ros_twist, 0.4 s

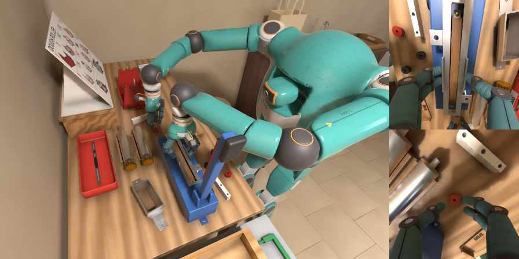R 535 -250 50, 0 0 -100, -63 -78 0, 34, tips 0 -26 145, 12 25 147, -12 25 146. L 509 -5 110, -1 -1 -100, 100 -1 -1, 38, tips 0 28 145, 12 -28 146, -12 -28 147. Base. Camera 696 432 654, -34 -66 -67, -91 41 7

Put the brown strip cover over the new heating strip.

right_twist: {linear: {x: 0.000, y: 0.000, z: 0.000}, angular: {x: 0.00, y: 0.00, z: 0.00}}
right_gripper: {position: 0.034}
right_thumb: {thumb_x: 0.000, thumb_y: 0.000, thumb_z: 0.000}
right_index: {index_x: 0.000, index_y: 0.000, index_z: 0.000}
right_middle: {middle_x: 0.000, middle_y: 0.000, middle_z: 0.000}
left_twist: {linear: {x: 0.001, y: 0.000, z: -0.036}, angular: {x: 0.00, y: 0.00, z: 0.00}}
left_gripper: {position: 0.024}
left_thumb: {thumb_x: 0.000, thumb_y: 0.000, thumb_z: 0.000}
left_index: {index_x: 0.000, index_y: 0.000, index_z: 0.000}
left_middle: {middle_x: 0.000, middle_y: 0.000, middle_z: 0.000}
cmd_vel: {linear: {x: 0.000, y: 0.000}, angular: {z: 0.000}}
